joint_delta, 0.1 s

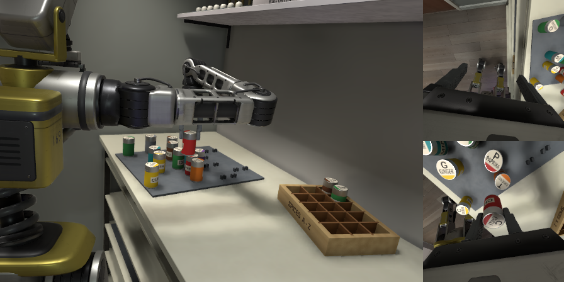R joints 92 84 -78 118 -76 112 37, 302 -370 173, -21 1 -98, 0 -100 -1, 42. L joints 117 20 -91 93 -64 97 -106, 402 37 272, 0 0 -100, 0 -100 0, 110. Torso joints 393. Base. Camera -685 -275 444, 95 -16 -27, -14 -99 10

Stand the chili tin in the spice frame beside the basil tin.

R487586511477455525325494 B500500500
